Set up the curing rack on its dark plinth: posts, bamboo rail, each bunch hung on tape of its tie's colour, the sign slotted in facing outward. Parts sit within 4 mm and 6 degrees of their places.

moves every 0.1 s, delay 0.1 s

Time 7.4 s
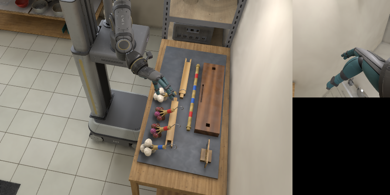C556 R515693385546574451546433442081t513490603i518589604m503590605e474668496

R537616536520471526500e538532468
R529600538520476520500e535532474
R521585537518480517500e531530481
R514570535516483515500e527528485
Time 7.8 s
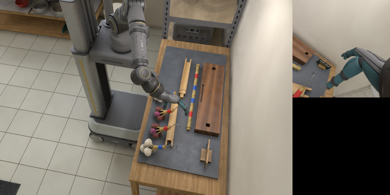C556 R530742398521597488590476463081t513490603i518589604m503590605e487679485

R509555530513486513500e522524490
R505541524510489510500e517518494
R502526517506493507500e511512495
R501514509504496503500e506507498
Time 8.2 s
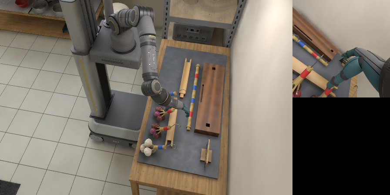C556 R533764410505600507598496478081t513490603i518589604m503590605e495688480

R500505504
hold
R501500500500500500500
hold
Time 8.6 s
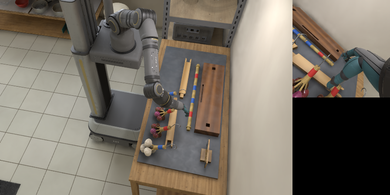C556 R533768412502599511598500482081t513490603i518589604m503590605e497689480

hold
R500504501
R499509502
R499515503
R499518503t500502501i500498501m500497500
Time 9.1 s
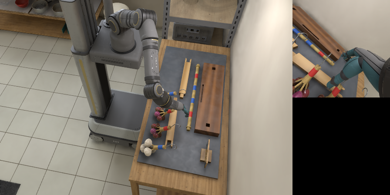C556 R533769413502599511598500482081t513490603i518589604m503590605e497690480

R499521503499500500500t500508501i500492501m500492500
R498523504t500511501i500489501m500488500
R498523504t500512500i500488500m500488500
R498522503t500503500i500499500m500499500
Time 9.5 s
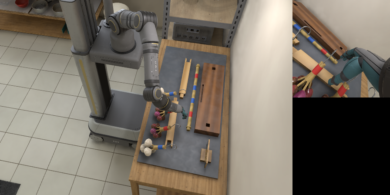C556 R533777414502599510598500482069t513498605i518579606m503580605e498692479

R499522503t500513500i500493500m500496500
R499522502t500504500i500496500m500496500
R499519502t500511500i500493500m500495500
R499515501t500498500i500500499m500499500
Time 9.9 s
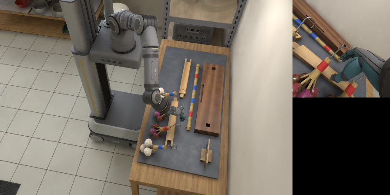C556 R532785415502600510598500482053t513508605i518573606m504575605e498695477

Rm500499500
Rt500496500i500501500m500499500
hold
R500500500
hold
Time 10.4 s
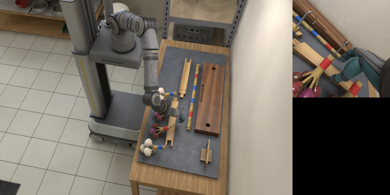C556 R532788415502600510598500482054t513506605i518573605m504573605e499696476

hold
hold
R500500501
hold
R500499501
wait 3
R500507500t500502500i500497500m500497500
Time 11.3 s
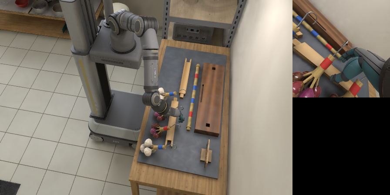C556 R532788415502600510598500482054t513506605i518572605m504573605e499696476

R499515500500500501500i500498500m500499500
R499524501t500509500i500494500m500497500
R499528501t500503500i500496500m500496500
R500526502t500504500i500495500m500495500
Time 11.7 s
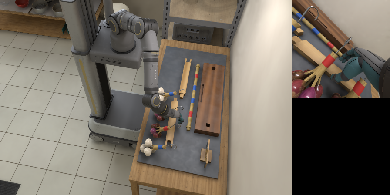C556 R532792415501600510598500482049t513509605i518570605m504571605e499699475

R500521501t500503500i500495500m500495500
R501511501i500495500m500495500
Rt500504500i500495500m500495500
Rt500504500i500495500m500495500
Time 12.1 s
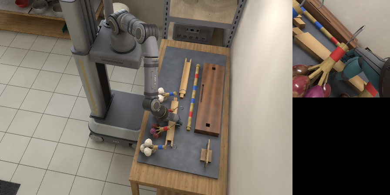C556 R531800416501600510598501482038t513514605i518563605m504565605e499703472

R500500500t500505500i500495500m500495500
Rt500500499i500500499m500495500
Rt500504499i500497499m500499499
Rt501513497i500492498m500497498
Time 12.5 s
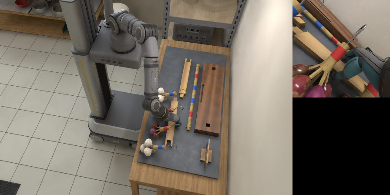C556 R531800416501600510598501482034t513514605i518561605m504560606e499703472

Rt501521495i500488497m500495498
Rt502523495i500486497m500494498
Rt502521495
Rm500493498
R501498500
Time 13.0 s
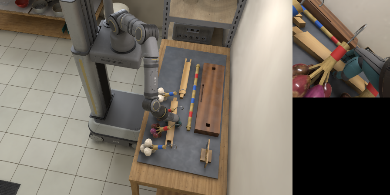C556 R531800416501600510598501482031t513517604i518560605m504561605e499703472

R504492499
R508483498499499501500
R518473496496498501500
R528466493493498503500
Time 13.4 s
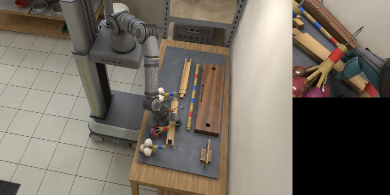C556 R532798415501600510598501482031t513517604i519560605m504560605e500702473

R539463490489497504500
R545463489486497505500
R546464489483496506500
R543464490481497507500
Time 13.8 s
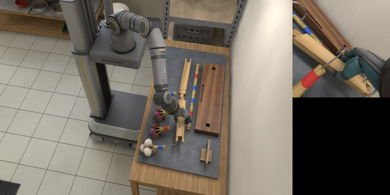C556 R542788412497600501599503485031t513517604i519559605m504560605e504698479

R538462492480497507500
R533461493479497507500
R528460494478497508500
R526461495478497508500
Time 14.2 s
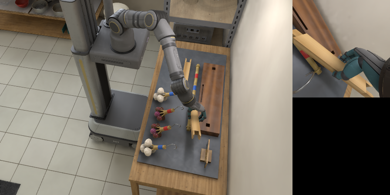C556 R556775408490597478599508487031t513517604i519560605m504560605e510695487

R525461495478497508500
R523462496479497507500
R522464495478498508500
R522465495478498508500
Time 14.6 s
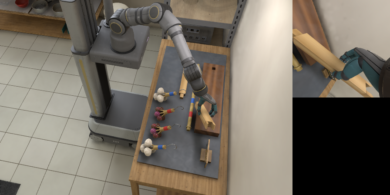C556 R566760405482585451598514488031t513517604i519560605m504560605e515693496

R522468495478498508500
R522471495478497507500
R521478495478497507500
R521485495478497508500
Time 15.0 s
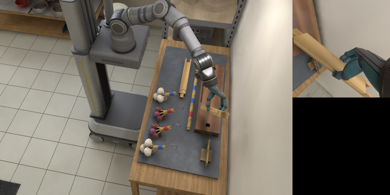C556 R573748403476567430597520486031t513517604i519560605m504560605e520696503

R521498495479498508500
R520510495481498507500
R515520496485498505500
R510524498489498503500
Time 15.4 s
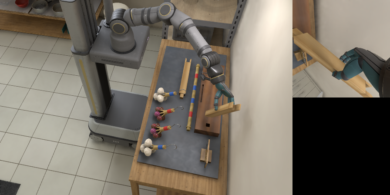C556 R580745401473545415595525483031t513517604i519560605m504560605e525705508

R505518499494499502500
hold
hold
hold
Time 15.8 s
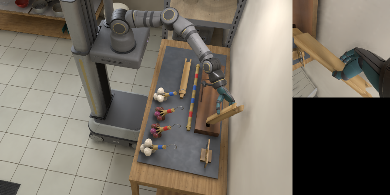C556 R583751400473536411595527482031t513517604i519560605m504560605e528713509

hold
hold
hold
R499499499
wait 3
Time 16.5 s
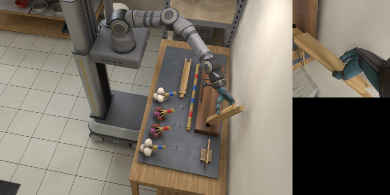C556 R583751400473536411595527482031t513517604i519560605m504560605e528713509

R499506500501501499500
R499513499502502499500e500504496
R499515499e500505496
R500512499e500504497
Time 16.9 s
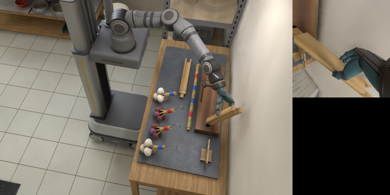C556 R583754400472537411595526481031t513517604i519560605m504560605e528713509

R500507499e500504499
R501503497e500505497
R502501495i498486496m500494499
R503500494
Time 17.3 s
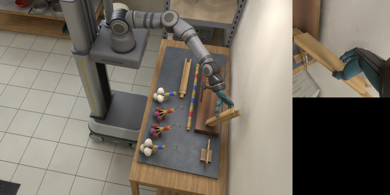C556 R583757399472538412595526481031t513517604i518560605m504560605e528715508

R503501496498500499500
R501500499496499497500
R496499507491499494500
R490498516487500491500
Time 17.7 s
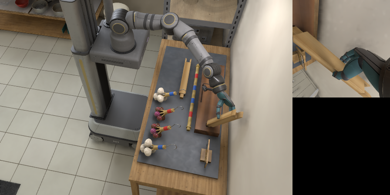C556 R584757398473536411595524481031t512517604i517560605m503561606e528717506

R486499523484500490500
R484500525483501489500
R484502524484500490500
R486503522485500491500e503523536
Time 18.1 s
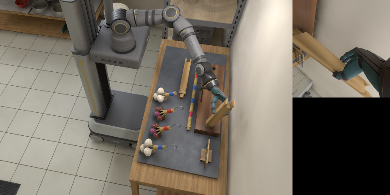C556 R580757405477522405597509478031t512517604i517559605m503561606e530716518

R490502514490500494500e502520523
Re501514512
R498500501
hold
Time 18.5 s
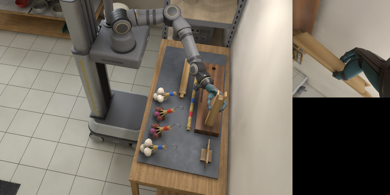C556 R577757410478513403598499478031t512517604i517560605m503561606e531722528

hold
R499503500
R498507501
R498511502
R498511502t503516496i500489497m500495498
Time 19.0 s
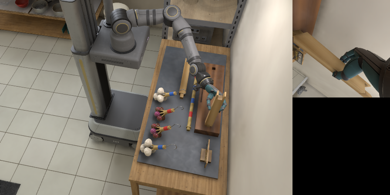C556 R576758410478513403597500478031t512517604i517560605m503560606e531723528

R499508501t501505499i500496499m500498499
Rt499500500i500501500m500501500
Rt499499500i500502500m500502500
Rt499499500i500502500m500503500
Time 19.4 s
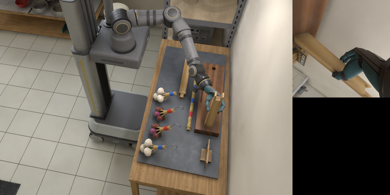C556 R576761411478513403597500478032t513515604i517560605m503560605e531725528

Rt500498500i500502500m500503500
Rt500495500i500506500m500506500
Rt500494500i500507500m500507500
Rt500496500m500505500
